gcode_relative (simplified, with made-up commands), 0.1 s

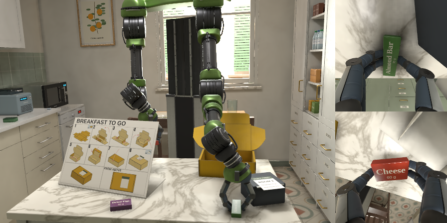R 376 47 1003, 10 8 -99, 77 -64 3, 70, tips 0 -44 145, 12 42 147, -12 42 147. L 544 515 877, 5 1 -100, -29 96 0, 27, tips 0 21 145, 12 -23 146, -12 -23 146. Base. Camera 1452 808 1381, -84 -51 -18, -51 86 -4

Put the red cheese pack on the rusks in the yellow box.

T1 G91 G1 X0.0 Y0.0 Z0.0 A0.0 B0.0 C0.0 S55.0
T2 G91 G1 X0.0 Y0.1 Z9.3 A0.0 B0.0 C0.0 S12.0
